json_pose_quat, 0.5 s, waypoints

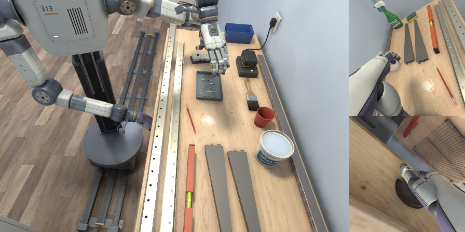R 350 298 793, 31 90 32, 10 30 -95, 0, tips 64 95 80, 23 80 105, 4 84 111, -13 79 106, -32 69 91. L 383 454 1136, 0 0 -100, -100 0 0, 96, tips 15 36 106, 21 -129 107, 4 -130 108, -13 -131 105, -30 -123 86. Base. Camera 945 122 1602, -59 23 -78, 32 95 4
{"right": {"position": [0.350, 0.298, 0.793], "rotation": [0.802, -0.574, 0.097, -0.133], "gripper": 0.000, "thumb": [0.064, 0.095, 0.080], "index": [0.023, 0.080, 0.105], "middle": [0.004, 0.084, 0.111], "ring": [-0.013, 0.079, 0.106], "little": [-0.032, 0.069, 0.091]}, "left": {"position": [0.383, 0.454, 1.136], "rotation": [0.000, -0.707, 0.707, 0.000], "gripper": 0.096, "thumb": [0.015, 0.036, 0.106], "index": [0.021, -0.129, 0.107], "middle": [0.004, -0.130, 0.108], "ring": [-0.013, -0.131, 0.105], "little": [-0.030, -0.123, 0.086]}, "base": [0.000, 0.000, 0.000]}

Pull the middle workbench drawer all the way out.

{"right": {"position": [0.324, 0.228, 0.798], "rotation": [0.801, -0.575, 0.100, -0.137], "thumb": [0.064, 0.096, 0.079], "index": [0.023, 0.080, 0.104], "ring": [-0.013, 0.077, 0.106]}, "left": {"position": [0.441, 0.458, 1.118], "rotation": [0.004, -0.779, 0.624, -0.063], "thumb": [0.015, 0.021, 0.118], "index": [0.021, -0.114, 0.119], "middle": [0.004, -0.115, 0.121], "ring": [-0.013, -0.115, 0.117], "little": [-0.028, -0.111, 0.097]}}
